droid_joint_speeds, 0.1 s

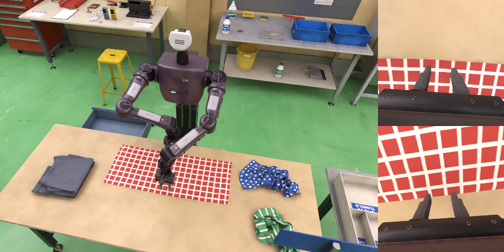R joints 78 14 -110 107 -71 -18 4, 319 -11 850, 0 0 -100, -4 -100 0, 40. L joints 71 1 -89 44 -68 -20 -53, 609 11 851, 19 0 -98, -3 -100 -1, 40. Torso joints 795. Base. Camera 1369 291 2217, -68 -13 -72, -20 98 1

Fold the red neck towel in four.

[-0.17, -0.13, -0.10, -0.27, 0.16, -0.09, -0.14, 0.64, -0.10, -0.44, -0.08, -0.84, 0.17, 0.19, -0.27, 0.64, 0.001, 0.000, 0.000, 0.00]
